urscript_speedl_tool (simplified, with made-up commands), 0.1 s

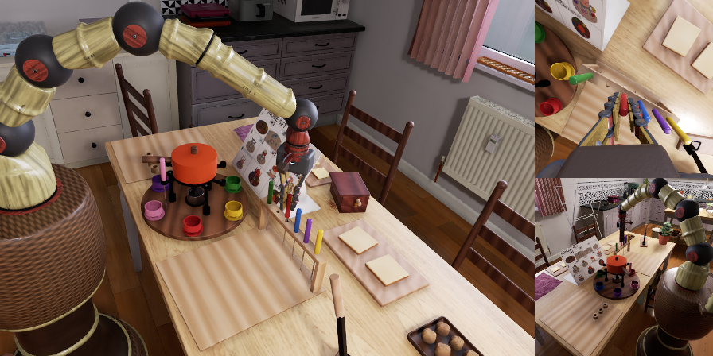R 117 720 913, 0 100 0, 90 0 -43, 12. Base. Camera 927, 4 57 82, 100 -7 0

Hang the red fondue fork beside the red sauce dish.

speedl(in_tool([0.000, 0.000, -0.152, 0.00, 0.00, 0.00]), a=5)
rq_move(255)
set_base([0.000, 0.000, 0.00])
